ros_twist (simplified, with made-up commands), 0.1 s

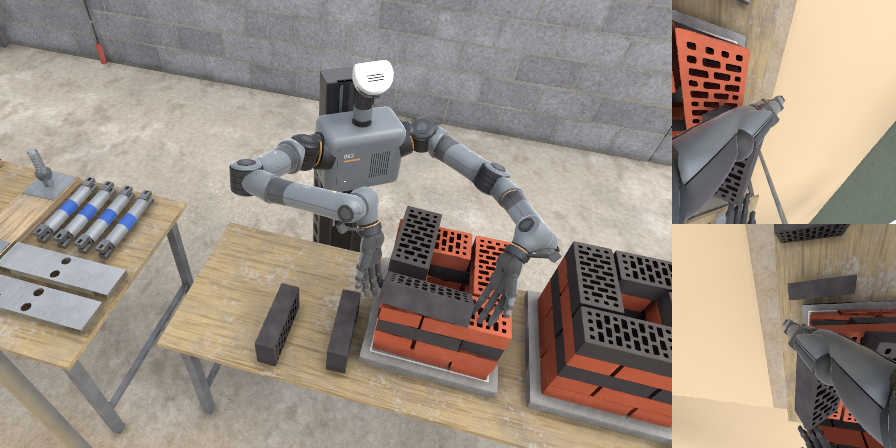R 652 -144 478, 94 25 -25, -24 -9 -97, 29, tips 58 103 74, 33 143 97, 6 153 101, -22 149 91. L 770 84 486, 38 -92 5, -16 -1 99, 28, tips 58 -103 74, 33 -143 96, 6 -153 102, -22 -142 99. Base. Camera 1296 -529 1455, -65 24 -72, 30 95 5

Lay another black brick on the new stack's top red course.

right_twist: {linear: {x: 0.076, y: -0.038, z: -0.063}, angular: {x: 0.00, y: 0.00, z: 0.00}}
right_gripper: {position: 0.029}
right_thumb: {thumb_x: 0.000, thumb_y: 0.000, thumb_z: 0.000}
right_index: {index_x: 0.000, index_y: 0.000, index_z: 0.000}
right_middle: {middle_x: 0.000, middle_y: 0.000, middle_z: 0.000}
right_ring: {ring_x: 0.000, ring_y: 0.000, ring_z: 0.000}
left_twist: {linear: {x: 0.068, y: -0.046, z: -0.068}, angular: {x: 0.00, y: 0.00, z: 0.00}}
left_gripper: {position: 0.028}
left_thumb: {thumb_x: 0.000, thumb_y: 0.000, thumb_z: 0.000}
left_index: {index_x: 0.000, index_y: 0.000, index_z: 0.000}
left_middle: {middle_x: 0.000, middle_y: 0.000, middle_z: 0.000}
left_ring: {ring_x: 0.000, ring_y: -0.009, ring_z: -0.004}
cmd_vel: {linear: {x: 0.000, y: 0.000}, angular: {z: 0.00}}
